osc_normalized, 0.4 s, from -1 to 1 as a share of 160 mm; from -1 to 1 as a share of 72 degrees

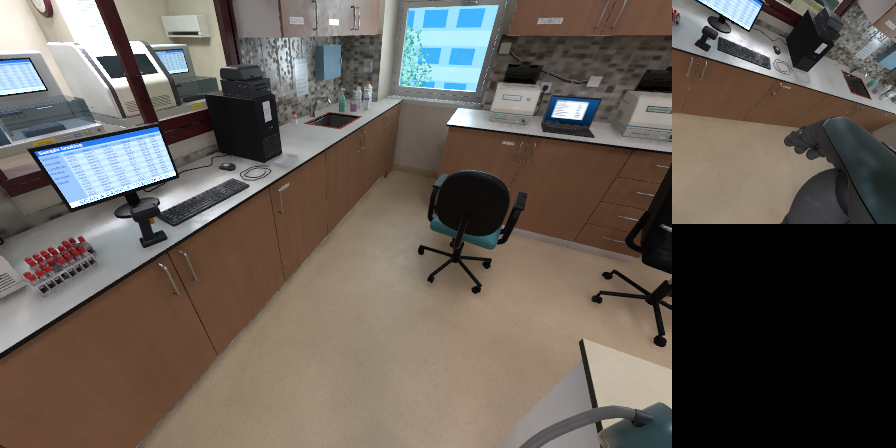R 320 -322 721, 0 0 -100, 100 0 0, 96, tips 15 -12 123, 21 106 124, 4 106 125, -13 107 122, -28 104 102. Base. Head -29 35. Camera 128 -49 653, 71 -39 -58, -48 -88 0

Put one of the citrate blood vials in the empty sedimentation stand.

[-0.003, 0.003, 0.001, 0.000, 0.000, 0.000, -1.00, 0.000, 0.000, 0.000, 0.000, 0.000, 0.000, 0.000, 0.000, 0.000, 0.000, 0.000, 0.000, 0.000, 0.000, 0.000, -0.514, 0.569, -0.071, 0.000, 0.000]
